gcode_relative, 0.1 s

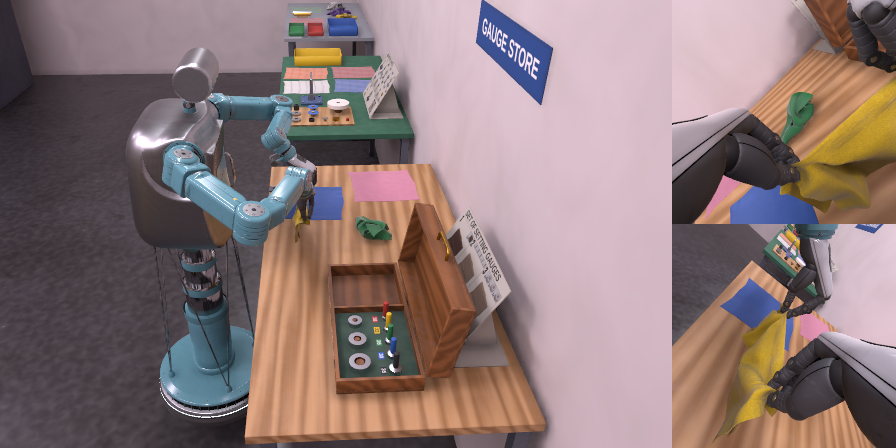R 398 -94 173, 0 0 -100, 32 95 0, 0, tips 16 36 124, 24 49 125, 5 50 125. L 401 86 174, 1 0 -100, -100 1 -1, 0, tips 14 -38 126, 23 -50 126, 8 -50 126. Base. Camera 401 -1681 1143, 5 84 -53, 100 -6 0

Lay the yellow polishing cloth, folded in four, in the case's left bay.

T1 G91 G1 X-3.6 Y-0.1 Z-7.6
T2 G91 G1 X-4.3 Y0.0 Z-7.4
